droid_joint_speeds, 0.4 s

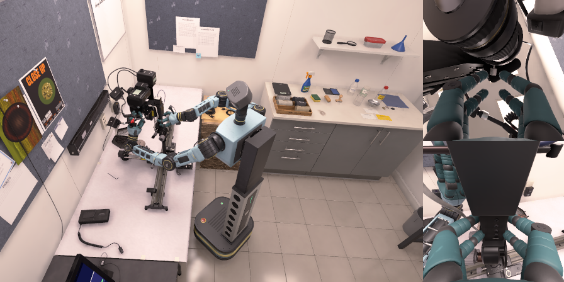R joints 89 -4 -86 93 -153 71 -14, 509 214 426, 78 45 -43, 50 -87 0, 33, tips 19 -24 129, 19 25 130, -19 25 130, -19 -24 130. L joints 40 23 2 48 -10 89 -50, 574 342 503, 13 -43 89, 42 84 34, 18, tips 18 17 131, 19 -17 131, -19 -17 131, -19 18 131. Torso joints 767. Base. Camera -536 975 1461, 46 -57 -68, -73 -68 8

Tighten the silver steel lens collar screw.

[0.00, 0.00, 0.00, 0.00, 0.00, 0.00, 0.00, 0.84, 0.000, 0.000, 0.000, 0.000, 0.000, 0.000, 0.000, 0.000, 0.000, 0.000, 0.000, 0.000, -0.30, -0.19, 0.12, 0.56, 0.17, -0.49, 0.02, 0.84, 0.000, 0.000, 0.000, 0.000, 0.000, 0.000, 0.000, 0.000, 0.000, 0.000, 0.000, 0.000, 0.000, 0.000, 0.000, 0.000]
